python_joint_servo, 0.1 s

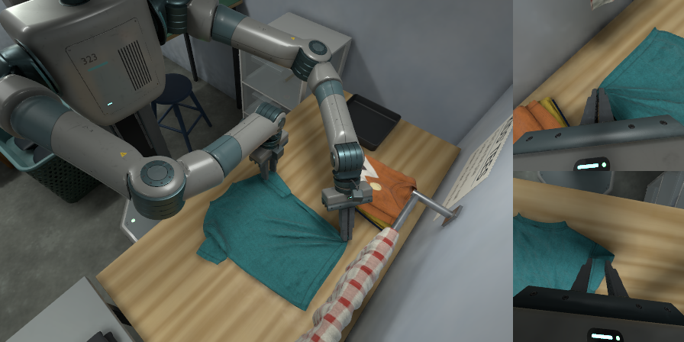R joints 81 -8 -100 86 -99 79 -84, 491 196 831, 0 5 -100, 1 100 5, 31. L joints 72 33 -86 75 71 -52 -172, 807 186 812, 41 -25 -88, -59 -81 -4, 4. Torso joints 705. Base. Camera 822 -233 1608, -38 43 -82, 75 67 0
right.servo_j([1.412, -0.133, -1.737, 1.506, -1.731, 1.371, -1.471])
right.gripper.move(0.031)
left.servo_j([1.261, 0.579, -1.508, 1.301, 1.231, -0.905, -3.000])
left.gripper.move(0.004)
torso.move(0.705)
base.move(0.000, 0.000, 0.000)

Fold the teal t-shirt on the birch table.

right.servo_j([1.410, -0.135, -1.741, 1.504, -1.735, 1.371, -1.469])
left.gripper.move(0.006)
